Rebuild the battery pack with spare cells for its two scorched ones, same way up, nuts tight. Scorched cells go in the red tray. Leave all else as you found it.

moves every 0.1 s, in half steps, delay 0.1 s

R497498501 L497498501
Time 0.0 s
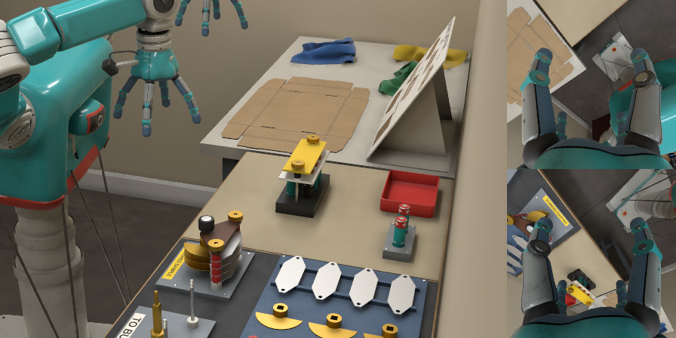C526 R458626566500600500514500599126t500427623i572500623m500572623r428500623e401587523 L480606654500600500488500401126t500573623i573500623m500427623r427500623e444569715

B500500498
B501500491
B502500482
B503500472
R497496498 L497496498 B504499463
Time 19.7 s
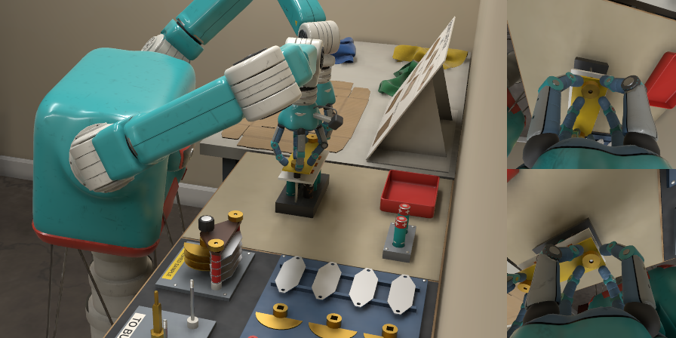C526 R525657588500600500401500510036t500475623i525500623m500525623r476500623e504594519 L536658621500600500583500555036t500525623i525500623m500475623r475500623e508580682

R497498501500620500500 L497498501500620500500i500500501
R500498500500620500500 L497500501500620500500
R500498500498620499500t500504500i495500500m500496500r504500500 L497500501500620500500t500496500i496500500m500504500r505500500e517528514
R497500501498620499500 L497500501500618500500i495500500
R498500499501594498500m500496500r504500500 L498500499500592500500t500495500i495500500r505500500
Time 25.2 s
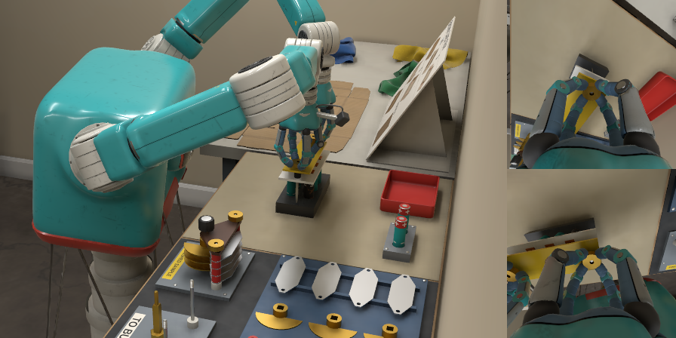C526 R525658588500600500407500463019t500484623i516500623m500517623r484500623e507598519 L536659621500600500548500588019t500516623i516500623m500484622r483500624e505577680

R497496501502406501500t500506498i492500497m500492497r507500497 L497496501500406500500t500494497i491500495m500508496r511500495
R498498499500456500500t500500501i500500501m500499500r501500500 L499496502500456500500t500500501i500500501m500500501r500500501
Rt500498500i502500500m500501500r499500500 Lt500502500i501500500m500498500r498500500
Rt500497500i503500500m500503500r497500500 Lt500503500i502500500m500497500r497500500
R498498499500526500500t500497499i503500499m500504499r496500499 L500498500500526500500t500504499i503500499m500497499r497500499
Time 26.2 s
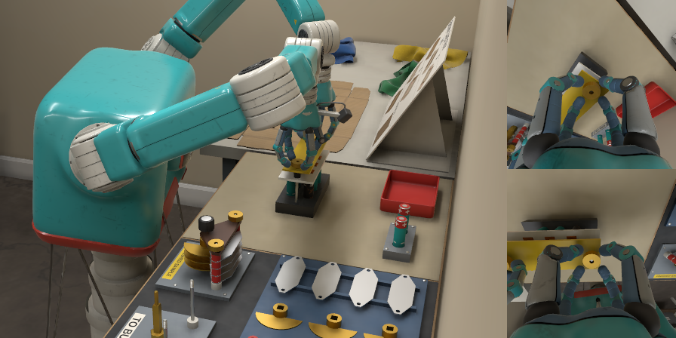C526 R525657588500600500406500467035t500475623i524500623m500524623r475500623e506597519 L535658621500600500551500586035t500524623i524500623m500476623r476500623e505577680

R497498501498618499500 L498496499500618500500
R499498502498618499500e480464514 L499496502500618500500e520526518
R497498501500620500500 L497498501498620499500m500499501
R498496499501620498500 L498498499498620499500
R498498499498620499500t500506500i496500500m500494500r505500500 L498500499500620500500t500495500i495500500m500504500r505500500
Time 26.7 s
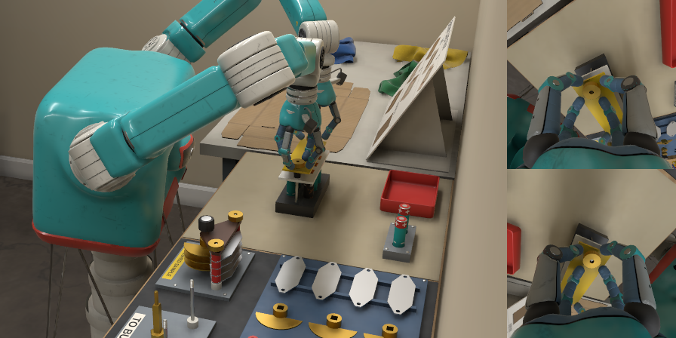C526 R525657588500600500428500569036t500475623i525500623m500525623r475500623e501589521 L535658621500600500600500492036t500525623i525500623m500475623r475500623e511585686

R500500500498620499500 L497500501500618500500m500505500e517528510
R499500502500592500500t500506500i496500500r505500500 L497500501500592500500t500495500m500505500r505500500
R498498499500546500500t500506500i496500501m500494500r505500500 L497498501500546500500t500495500i495500500m500505500r505500500
R498498499500512500500t500506500i496500500m500494500r505500500 L498498499500512500500t500495500i495500500m500505500r505500500
Rt500502500i495500500m500499500r505500500 Lt500497500i495500500m500505500r505500500
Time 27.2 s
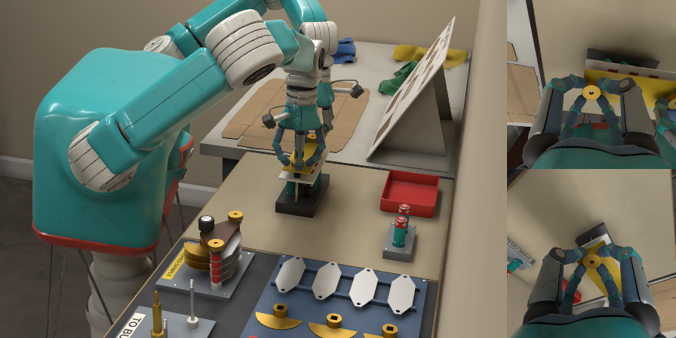C526 R525658588500600500506500600024t500482624i521500623m500520624r480500623e497583525 L535659621500600500559500419026t500520623i520500623m500480623r480500623e515591689

Rt500500499i494500500m500499499r505500500 Lt500499500i499500500m500501500r501500500
R497498501500472500500t500506497i495500498m500492497r504500498 L497498501500474500500t500494497i491500496m500509496r508500496
R499498502500426500500t500511495i489500494m500484493r511500494 L497498501500426500500t500489494i484500492m500516492r515500492
R499498502500394500500t500516492i482500490m500478489r519500489 L498498499500392500500t500485492i480500489m500520489r520500489e484472488
R499496502500382500500t500514494i484500492m500481491r517500491 L498496499500382500500r518500490
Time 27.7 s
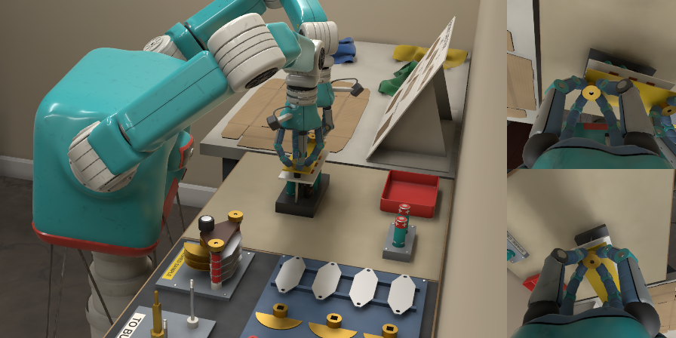C526 R525658588500600500481500598021t500484623i518500623m500518624r483500623e499585524 L535659621500600500577500436021t500517623i517500623m500483623r483500623e514590688

R499496502500380500500t500511495i488500494m500484493r513500494 L498496499501380498500
R498496503502380501500t500511495 L498496499500380500500
R498496503502380501500t500512494i487500494m500483492r514500493e514528492 L498496499500380500500r517500491e475468479
R498496503500380500500 L498496499500380500500
R496496502500380500500t500513493i485500492m500481490r515500492 L498496499501380498500
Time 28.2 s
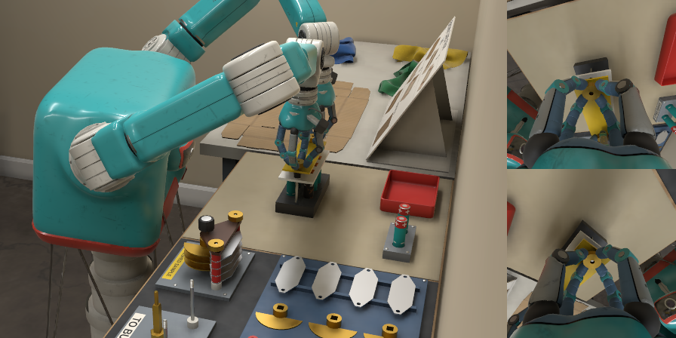C526 R525658589500600500404500528020t500484623i518500623m500517624r484500623e504593520 L536659621500600500592500540019t500516623i517500623m500484623r484500622e509582684

R496496502500378500500t500515493i483500491m500479489r517500491 L498496499500380500500
R496496502502378501500t500515492i482500490m500478488r518500490 L498496499500380500500
R495496504502380501500t500514493i484500491m500480489r516500491 L498496499500380500500
R496496502500408500500t500507497i492500496m500489495r508500496e508516498 L498496499500406500500t500493497i490500496m500509496r509500496
R496496502500456500500t500499500i500500501m500499500r500500501 L498496499498456499500t500499500i500500501m500500501r501500500
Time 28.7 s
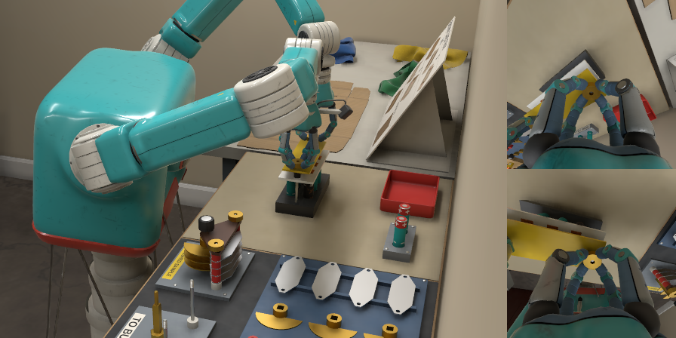C526 R525658589500600500433500426019t500485623i517500622m500517624r484500623e508602518 L536659621500600500505500600019t500517623i517500623m500484622r484500622e502574677

Rt500498500i502500500m500501500r499500500 Lt500501500i501500500m500498500r499500500
R498498499t500497500i502500500m500502500r497500500 Lt500502500i503500500m500497500r498500500
R499498497500528500500t500496499i503500499m500503499r496500499 L500496500500528500500t500503499i503500499m500496499r497500499
R498496499500574500500t500492500i507500500m500507499r492500500 L497494501500574500500t500506500i506500500m500494500r494500500
R498494499498608499500i506500500m500506499 L497494501500608500500t500506499i505500500r494500500
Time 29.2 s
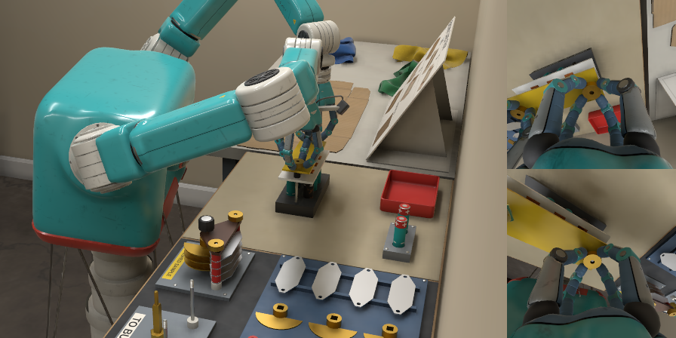C526 R525657588500600500442500419025t500481623i520500623m500520624r481500623e508602518 L536658621500600500493500600026t500520623i520500623m500481623r481500623e501573676

R498494499499620497500i503500500 L499496502500618500500t500504500m500496500e524528526
R498496499501620498500m500501500r498500500e483466506 L500496500501620498500i502500500
R497496501500620500500 L498496499501620498500
R499496502500618500500 L497496501500620500500
R499498502500618500500 L499498502500618500500
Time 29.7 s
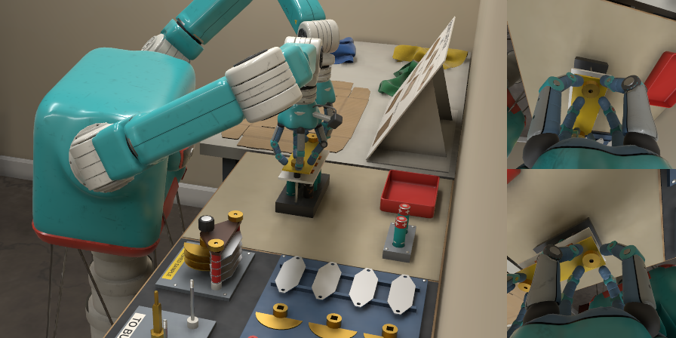C526 R524657588500600500401500511037t500475624i525500623m500526623r475500623e504594519 L536658621500600500583500555036t500526623i525500623m500476623r475500623e508580683

R498498499498620499500 L498498499500618500500
R498498499498620499500e478464518 L497498501500620500500e520528514
R497498501500620500500t500506499i496500500m500495500r505500500 L497500501500620500500t500495500i495500500m500504500r504500500
R498500499501620498500 L497500501500620500500
R498500499500592500500t500506500i496500500m500495500r505500500 L498500499500594500500t500495500i495500500
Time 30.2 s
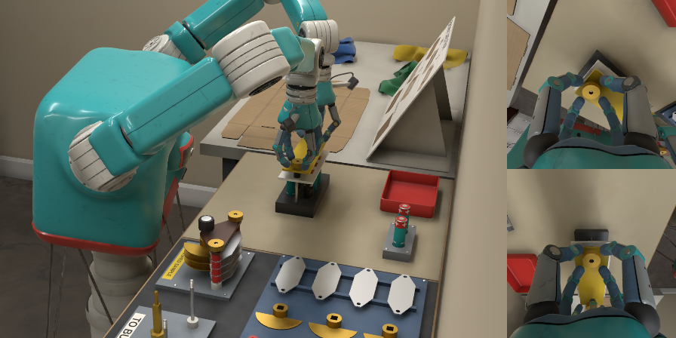C526 R524657589500600500465500594036t500476623i525500623m500525623r476500623e499586523 L536658621500600500587500450035t500525623i524500623m500476623r476500623e514588687

R500498500500546500500t500505500i496500500m500494500r505500500 L497500501500546500500t500495500i495500500m500504500r504500500
Rt500504500i496500500m500494500r505500500 L498498499t500495500i495500500m500504500r504500500
Rt500500499i496500500m500494500r505500500 Lt500495500i495500500m500504500r504500500
Rt500499500i495500500m500499499r505500500 Lt500497500i499500500m500499500r504500500
R497498501500472500500t500505498i495500498m500493497r505500498 L497498501500472500500t500498499i496500498m500503499r503500499
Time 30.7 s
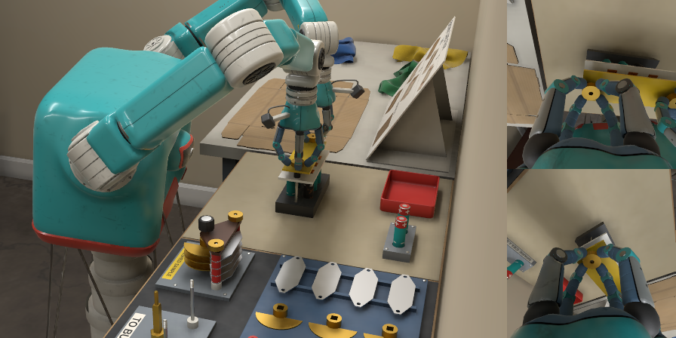C526 R525658588500600500507500600023t500482623i520500623m500518624r482500624e497583525 L536659621500600500558500419024t500517623i518500624m500480623r481500623e516592689

R497498501500426500500t500511496i488500494m500487493r512500493 L497498501500426500500t500493496i488500494m500511495r510500495e485478494
R497498501500392500500t500515493i481500489m500479489r520500488 L499498502500392500500t500490495i484500492m500516493r514500493
R496498502500380500500t500514493m500479489 L497496501500382500500m500514494r513500494
R496496502500378500500 L497496501500380500500
R496496502500380500500i483500491 L497496501500380500500e478466483
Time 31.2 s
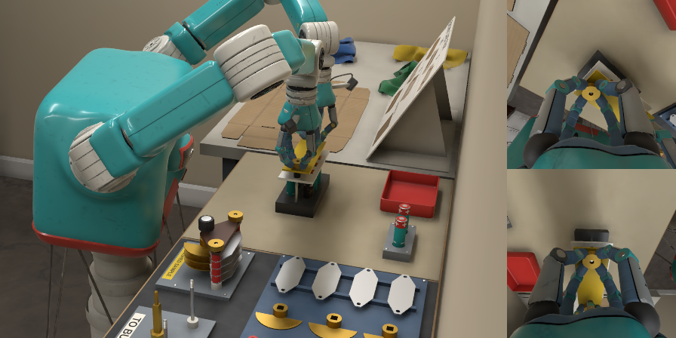C526 R525658589500600500442500581020t500483623i517500622m500516623r484500623e501589522 L536659621500600500597500474021t500516623i517500623m500482622r483500622e513587687

R496496502500382500500m500481489 L497496501501380498500
R496496502500380500500r518500490 L498496499501378498500
R496496502500378500500e513526494 L498496499500378500500
R496496502502380501500 L498496499500380500500i485500493m500514494r513500494
R496496502502380501500 L498496499500382500500t500489494i483500491m500515492r515500492
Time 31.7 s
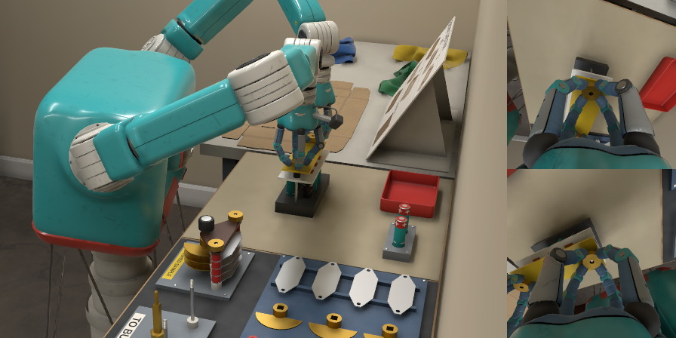C526 R524658589500600500401500484020t500483623i518500622m500516623r484500622e506597519 L536659621500600500565500576021t500516623i517500623m500482623r483500622e506579682

R497496501500380500500 L498496499500380500500t500488493i481500490m500517491r517500491e469468466
R497496501500406500500t500507497i491500496m500490495r509500496 L498496499498406499500t500494497i490500496m500509496r509500496
R497496501500454500500t500499500i500500501m500499500r501500500 Lt500500501i500500501m500500501r500500501
Rt500498500i501500500m500501500r499500500 L498496499500490500500t500502500i502500500m500498500r498500500
R498498499t500497500i502500500m500502500r498500500 Lt500502500i503500500m500497500r497500500
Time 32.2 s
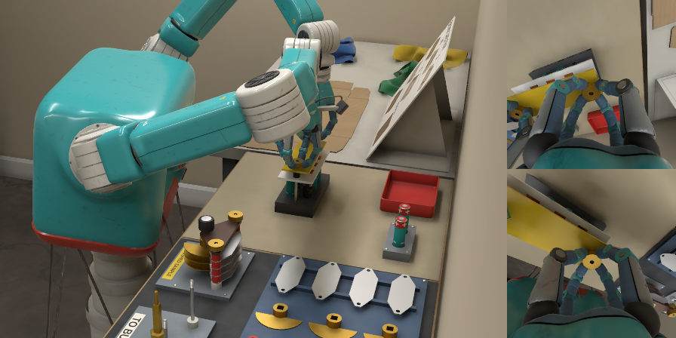C526 R524658588500600500448500415021t500483623i518500623m500517623r483500623e509603518 L536658621500600500486500599022t500517623i517500623m500482623r482500623e500572675

R499498497500528500500t500497500i503500499m500503499r497500499 L499498497500528500500t500503499i503500499m500496499r496500499
R500496500500576500500t500494500i506500500m500507500r493500500 L498496499500574500500t500506500i506500500m500494500r494500500
R500494500500608500500i505500500m500506500r493500500e485468505 L499494502500608500500t500507500
R498494499500618500500 L499494502500618500500t500504500i504500500
R498494499498620499500r498500500 L498494499500620500500
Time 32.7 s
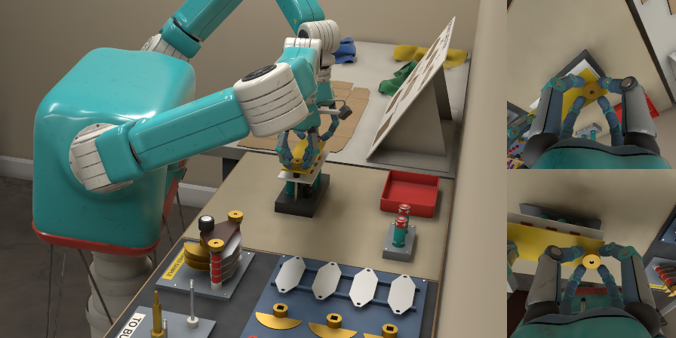C526 R524657588500600500416500447034t500476623i524500623m500523623r477500623e507599518 L536658621500600500531500595034t500524623i523500623m500476623r476500623e504576679

R498496499498620499500r499500500 L498496499500620500500
R499498502500620500500 L499498502500620500500
R497496501501620498500 L499498502498620499500e520526518
R498496499498620499500 L498498499498618499500
R498498499498618499500e478464518 L496498500500618500500
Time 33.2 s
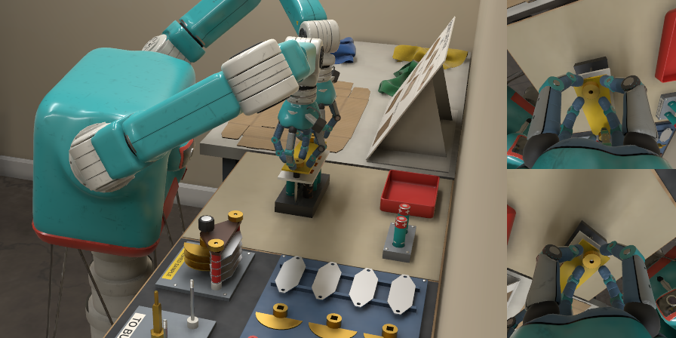C526 R524657588500600500415500552037t500475623i525500623m500525623r475500623e503591520 L536658621500600500599500514037t500525623i525500623m500475623r475500623e511584685

R499500502500618500500t500505500i496500500m500495500r505500500 L497500501500620500500t500495500i495500500m500504500r504500500
R497500501500620500500 L499500502500620500500
R498500499501594498500i496500500m500495500 L498500499500592500500t500495500i495500500m500504500r504500500
R498498499501546498500t500505500i496500500m500495500r505500500 L498498499500546500500t500495500i495500500m500504500r505500500
R498498499500512500500t500505500i496500500m500495500r505500500 Lt500495500i495500500m500504500r505500500
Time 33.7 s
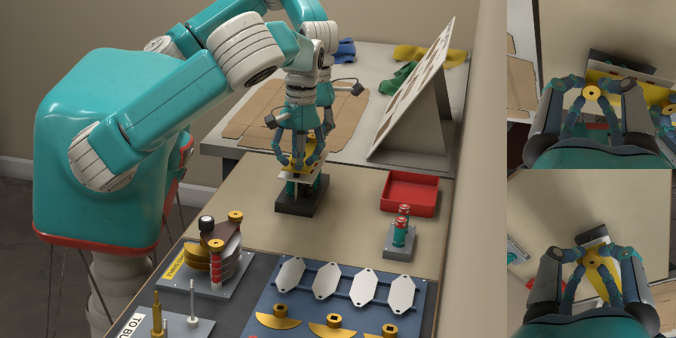C526 R524658588500600500501500600028t500479623i522500623m500521623r479500623e497583524 L536658621500600500563500422029t500521623i521500623m500478623r478500623e516592689

Ri496500500m500495500r505500500 Lt500495500i495500500m500504500r505500500
Rt500505500i496500500m500499499r505500500 Lt500495500m500505500r505500500
R497496501500472500500t500499500i498500500m500500499r501500500 L497498501500472500500t500499500i498500499m500501500r501500500e493488496
R499498502500426500500t500505497i493500497m500490496r508500496 L497498501500426500500t500494497i490500495m500508496r508500496
R499498502500392500500t500510494i486500493m500483492r515500492 L497500501500392500500t500489494i483500491m500515492r515500492
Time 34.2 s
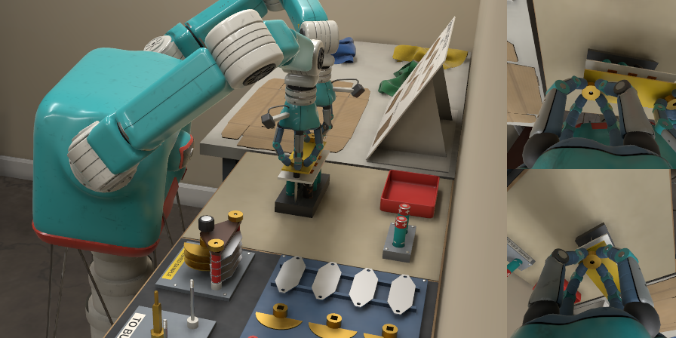C526 R524657588500600500492500600023t500483624i518500623m500519623r483500624e499585523 L536658621500600500570500428022t500517624i517500624m500481624r482500624e515590688

R500498500500382500500i487500493m500484493 L497498501500382500500t500486492i479500488m500519489r520500489e480470486
R498496499500380500500 L497496501500380500500i480500489m500518490r519500490
R497496501500378500500i487500494 L498496499500378500500r518500490
R499496502500378500500m500485493 L498496499500378500500
R499496502500380500500t500511495i486500493m500484492r515500492e516526493 L498496499501380498500
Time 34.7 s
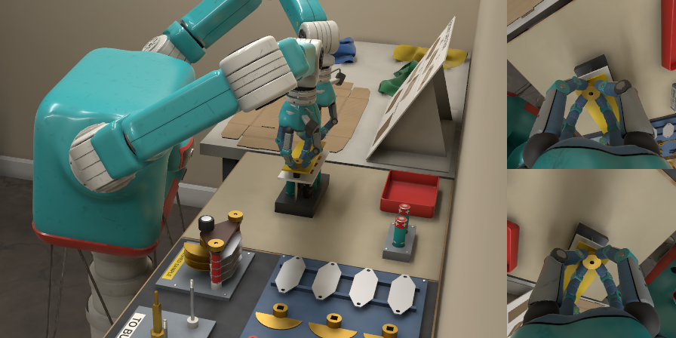C526 R525658588500600500413500548019t500484622i517500622m500517623r484500623e503592520 L536658621499600500598501518019t500515623i516500623m500483622r484500623e510584685

R497496501500380500500m500483492 L498496499501380498500
R497496501500380500500r516500492 L498496499500380500500e472468472
R497496501502380501500i485500492r516500491 L498498499500380500500
R497496501502380501500t500512494i484500492m500482491 L498498499500380500500
R497496501500406500500t500506497i492500496m500491496r509500496 L498496499500408500500t500493497i490500495m500509496r509500496
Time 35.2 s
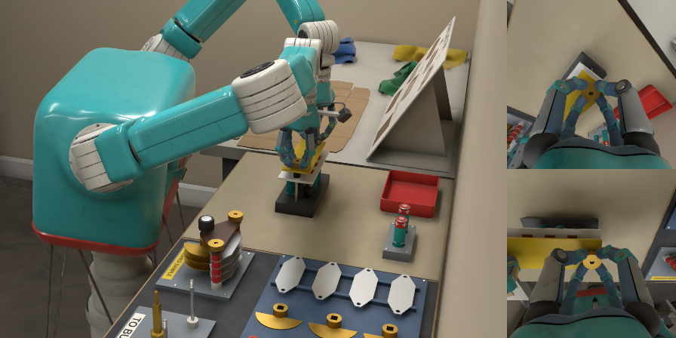C526 R525657588500600500418500443019t500484623i517500622m500517623r484500623e507600518 L535658621500600500527500596019t500515623i516500623m500483622r484500622e504576679

R499496502500454500500t500500499i500500501m500499500r500500501 L500496500500456500500t500499500i499500500m500500501r501500500
R499496502500490500500t500498500i502500500m500502500r498500500 Lt500501500i501500500m500498500r499500500
R500498500t500497500i503500500m500502500r497500500 Lt500503500i502500500m500497500r497500500
R500498500500528500500t500496500i503500499m500503499r497500499e493484500 L498498499500526500500t500503499i503500499m500497499r496500499
R498496499500574500500t500494501i506500500m500506500r493500500 L498496499500574500500t500507500i507500500m500493500r493500500
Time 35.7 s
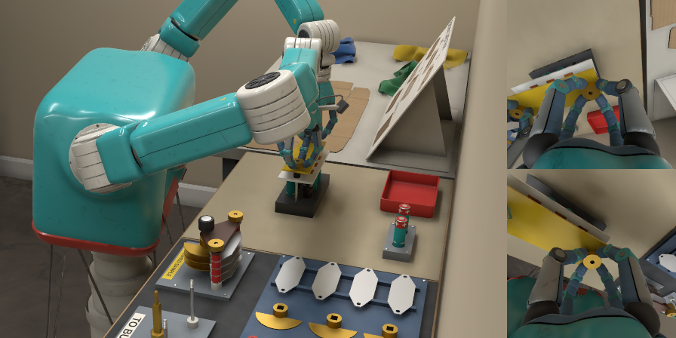C526 R525657588500600500448500415024t500482623i519500623m500519624r482500623e509603518 L536658621500600500486500599023t500517623i519500624m500481623r482500623e501573676

R498492499498606499500t500494500i505500500m500506500 L498494499500608500500m500495501
R498494499498618499500t500496500m500504500 L499494502500618500500t500505500i505500500
R500496500501620498500 L499496502500620500500i502500500
R497498501501620498500t500499500 L497498501500620500500e522528522
R498496499500620500500 L498498499500618500500
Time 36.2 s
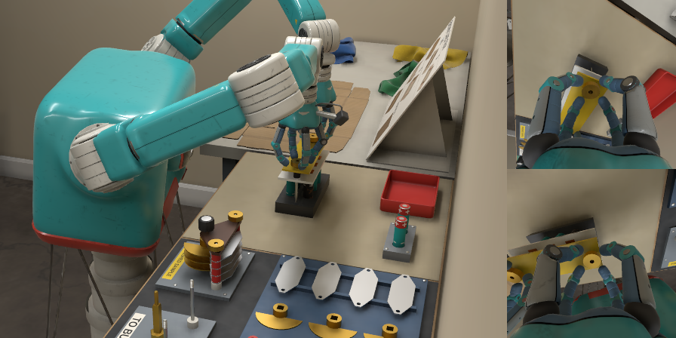C526 R525657588500600500401500488036t500475623i524500623m500525623r475500623e505596519 L536658621500600500569500572036t500525623i525500623m500475623r475500623e507580682

R498496499500620500500e481466512 L498496499500618500500
R498498499498620499500 L499496502500620500500
R497498501498620499500 L497498501500620500500
R497498501500620500500t500505500i496500500m500495500r505500500 L497500501500620500500t500495500i495500500m500506500r504500500e518528513
R500500500500618500500 L498502499500620500500
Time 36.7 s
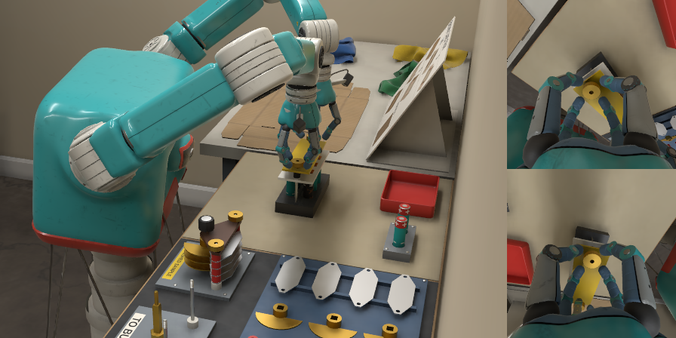C526 R525657588500600500445500584037t500475623i525500623m500525623r475500623e501588522 L536658621500600500596500471037t500525623i525500623m500475623r475500623e513588687

R498500499500592500500m500495500r505500500 L498500499500594500500t500495500i495500500m500506500r505500500
R497498501500546500500t500505500i496500500m500495500r506500500 L497498501499546502500t500495500i495500500m500506500r505500500
R498498499t500505500i496500500m500495500r506500500 Lt500495500i495500500m500506500r505500500
Ri496500500m500495500r506500500 Lt500495500i495500500m500501499r505500500
R500498500500500500500t500499500i498500501m500499500r501500500 Lt500499499i498500499m500504498r501500499
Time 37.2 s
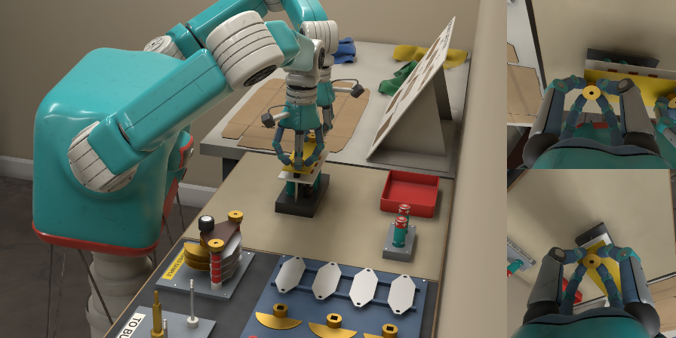C526 R525657588500600500506500600024t500482623i520500623m500519623r482500624e498583524 L536658621499600500558501419023t500518623i519500624m500481624r481500623e516592689

R497498501500474500500t500505498i493500497m500491496r508500496 L500498500501472498500t500494497i491500496m500512495r509500496
R497498501500426500500t500511495i485500493m500484492r515500492 L500498500501426498500t500489494i484500491m500519491r516500492e488478493
R500498500500392500500t500513494i483500491m500483491r517500490 L498498499500394500500t500486493i481500489m500522488r520500489
R500498500500382500500i485500492r517500491 L498498499498382499500i482500490
R499496502500380500500 L498496499500378500500r518500490e478468485
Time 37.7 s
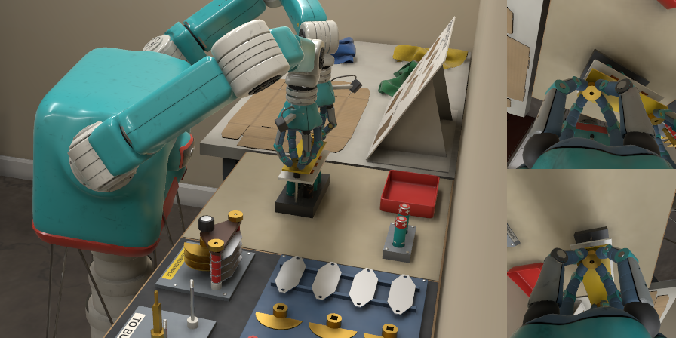C526 R525657588500600500461500592020t500484623i518500623m500517623r484500623e500587522 L536658621500600500588500453019t500516623i516500622m500483623r483500623e514589688

R499496502502380501500t500509496i488500494m500487494r513500494 L498496499500380500500i483500491
R499496502502380501500e515528490 L498496499500380500500
R499496502500380500500 L500496500500380500500
R496496502500380500500t500509495i487500493m500486493r514500493 L500496500500380500500
R496496502502378501500i488500494r513500494 L500496500500380500500e473466471
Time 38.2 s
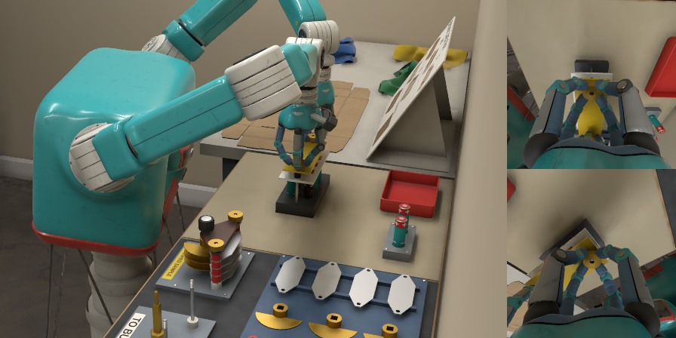C526 R525657588500600500400500506020t500484623i518500623m500517623r484500623e505595520 L536658621500600500581500559019t500516623i516500622m500483623r483500622e508581683

R497498501502380501500 L498496499500380500500
R497496501500380500500t500510495i486500493m500485492r515500492 L498496499501380498500
R497496501500406500500t500505498i493500497m500492497r508500497 L498496499500408500500t500494497i491500496m500511495r509500496
R497496501500456500500t500500501i500500501m500500501r501500500 L498496499500456500500t500499500i499500500m500500501r501500500
Rt500498500i502500500m500502500r499500500 Lt500501500i501500500m500498500r499500500
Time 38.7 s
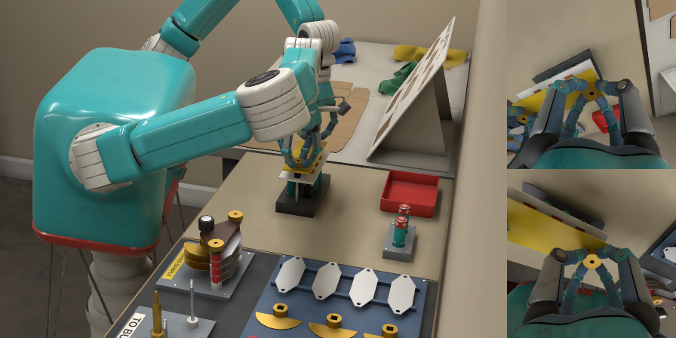C526 R525657588500600500444500417020t500484623i518500622m500517623r484500623e509603518 L536658621500600500491500600019t500517623i516500622m500484623r483500622e501573676

R500498500t500497500i503500500m500503500r497500500 L500498500t500502500i503500500m500497500r498500500
R500500500500528500500t500496499i503500499m500503499r496500499 L500498500500528500500t500503499i504500499m500497499r497500499
R498496499500574500500t500494500i506500500m500506500r492500500e490478501 L497496501500574500500t500506500i506500500m500493500r494500500
R498494499501608498500i504500500m500505500r493500500 L497494501500608500500t500507500i506500500m500494500
R498494499501618498500 L497494501500618500500t500505500
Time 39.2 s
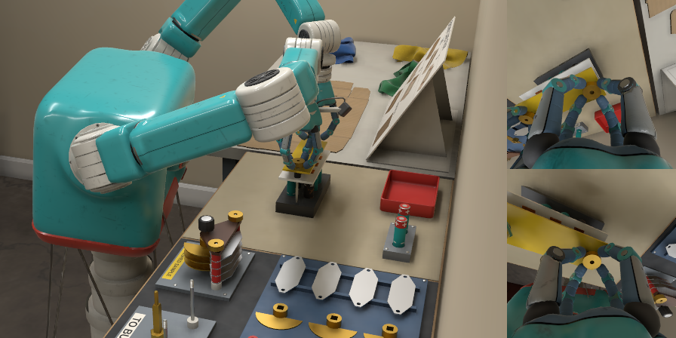C526 R525657588500600500429500430029t500479623i522500623m500521623r480500623e508601518 L536658621500600500511500599028t500521623i521500622m500479623r479500622e503574678

R498496499500618500500t500498500 L498496499500618500500t500502500
R500496500500618500500e482466511 L499498502500618500500
R499496502498620499500 L499498502500620500500
R497496501498620499500 L497496501500620500500e519526515
R498498499500618500500 L498496499500618500500
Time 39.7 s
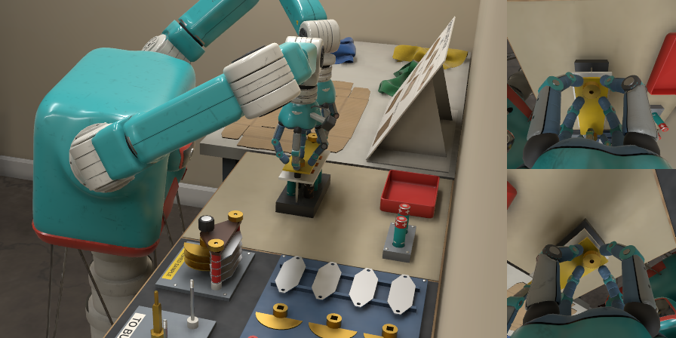C526 R525657588500600500405500532037t500475623i525500623m500525623r475500623e504593520 L536658621500600500593500536037t500526623i525500623m500475623r475500623e510583685

R498498499500618500500 L498498499500618500500
R498500499500620500500t500505500i496500500m500494500r505500500 L499500502500618500500t500495500i496500500m500506499r504500500
R497500501498620499500 L497500501498620499500e516528512
R497500501498594499500i496500500m500494500r506500500 L497500501498594499500t500495500m500505500r504500500
R497498501500546500500t500505500i496500500m500494499r506500499 L497500501500546500500t500495500i496500500m500504500r505500500
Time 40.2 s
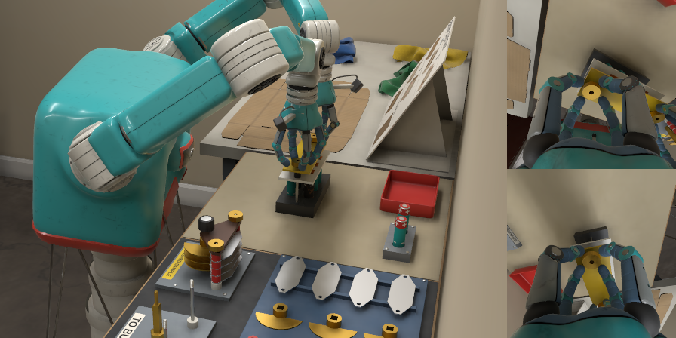C526 R525657588500600500486500599030t500478623i522500623m500522624r477500623e499585524 L536658621500600500574500433030t500522623i523500623m500478623r477500623e515591688

Rt500505500i496500500m500494499r506500499 L498498499500512500500t500495500i496500500m500504500r505500500
Rt500503500i496500500m500494500r505500500 Lt500495500i496500500m500505500r505500500
R498496499500500500500t500499500i496500500m500499500r499500500 Lt500501500i496500500m500501500r505500500
R498498499500480500500t500504498i496500498m500494497r505500498 L497498501500482500500t500497499i496500499m500505498r504500499
R498498499500442500500t500510496i489500495m500487493r513500494 L497498501500452500500t500491496i489500495m500512494r511500494
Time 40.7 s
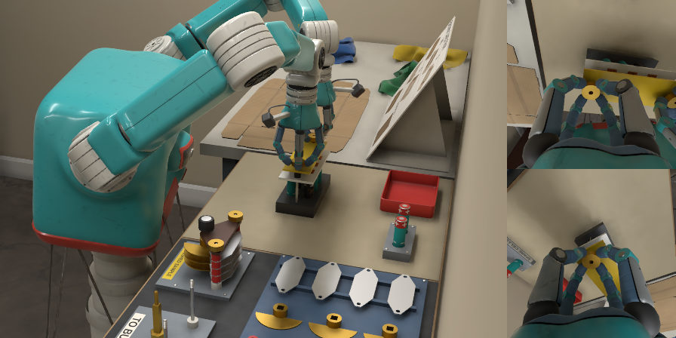C526 R525657589500600500506500600024t500481624i519500623m500518625r481500624e498584524 L536658621500600500559500419023t500518624i519500623m500481624r482500624e516592689

R498498499500414500500t500514494i484500492m500481490r519500491 L497498501500432500500t500486493i482500490m500519490r518500490
R498498499500404500500t500511495i488500494m500485492r515500493 L498498499500424500500t500486492i481500489m500520489r519500489
R498496499500404500500i488500494e513520489 L497496501500424500500i482500490m500519490r518500490e488478489
R497496501500404500500 L497496501500424500500t500487493i483500491
R497496501500404500500 L496496500500424500500
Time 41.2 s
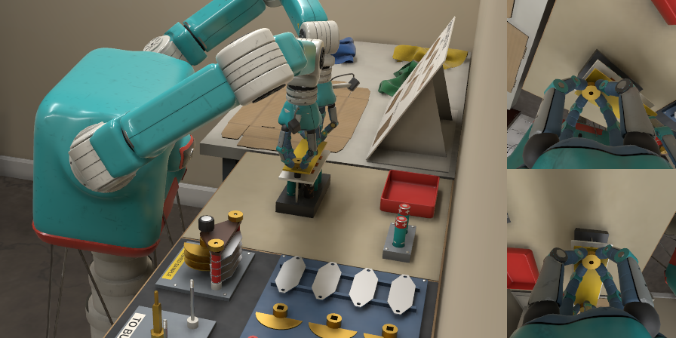C526 R525657588500600500432500573021t500483623i517500623m500517623r482500623e502590521 L536658621500600500596500471020t500516622i517500622m500483623r484500623e513587687

R497498501500404500500 L497496501500424500500
R497496501502426501500t500505498i494500497m500492497r507500497 L497496501502442501500t500493497i491500496m500510496r509500496
R497496501502464501500t500501500i499500500m500500501r500500501 L497496501502472501500t500500499i499500500m500501500r501500500
R497498501500492500500t500499500i501500500m500502500r499500500 Lt500502500i501500500m500499500r499500500
R497498501t500498500i503500500m500503500r497500500 Lt500502500i502500500m500497500r497500500
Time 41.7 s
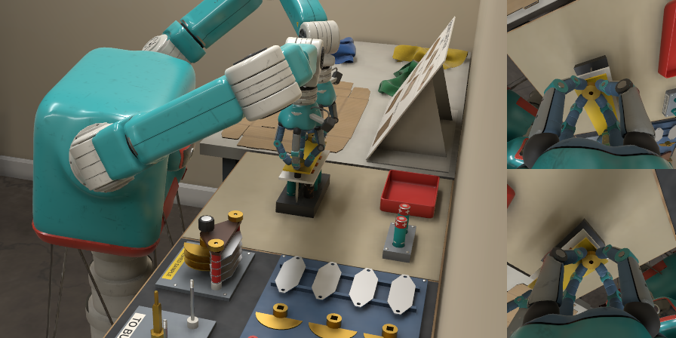C526 R525657588500600500402500522023t500482623i518500623m500518624r482500624e504594519 L536658621499600500598501518021t500517623i518500622m500482623r483500623e511585686

R499496502500522500500t500496499i504500499m500504499r496500499 L498498499498518499500t500503500i503500500m500496500r497500500
R500494500500558500500t500494500i506500500m500506500r494500500 L498496499498548499500t500505500i506500500m500494500r494500500
R498494499498586499500t500495500m500505500r495500500 L499494502501568498500t500505500e508512507
R497494501498594499500 L499494502501574498500
R497496501501596498500e481470512 L498496499500576500500t500502500
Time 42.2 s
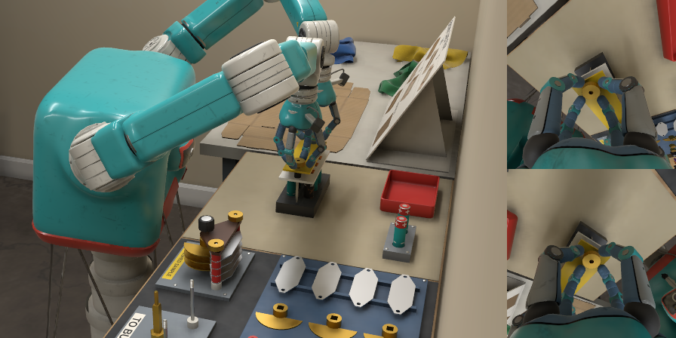C526 R525657588500600500417500555034t500476623i524500623m500523623r476500623e503592520 L536658621500600500599500489033t500523623i523500623m500477623r477500623e512586687

R500498500501596498500 L497498501500576500500
R498498499500594500500t500506500i496500501m500494500r506500500 L497498501500576500500t500496500i496500500m500505500r505500500
R498500499500594500500i495500501 L498500499500576500500e510516506
R499500502500574500500t500506500i495500500m500494500 L500502500500558500500t500496500m500505500r505500500
R497498501500536500500t500506499i493500499m500494499r506500499 L498498499500528500500t500496500i496500500m500505500r505500500
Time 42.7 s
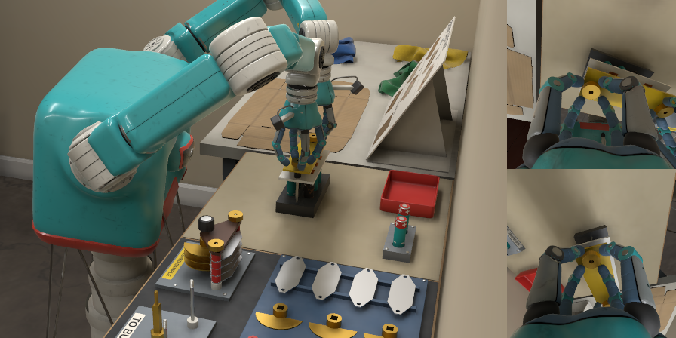C526 R525657588500600500490500599029t500479624i523500624m500522624r478500624e498585524 L536658621500600500568500427030t500522623i523500623m500478623r478500623e515592689

Rt500506500i493500500m500494500r506500500 L497498501t500496500i496500500m500505500r505500500
Rt500501500i494500500m500494500r506500500 Lt500496500i496500500m500505500r505500500
R498498499500500500500t500503498i496500498m500495498r504500498 Lt500496500i496500500m500501499r506500499
Rt500508495i489500493m500488493r512500493 Lt500501500i499500500m500502499r502500499
R498498499500476500500t500514493i482500489m500481489r518500489 L500498500500478500500t500495497i492500496m500510495r509500495
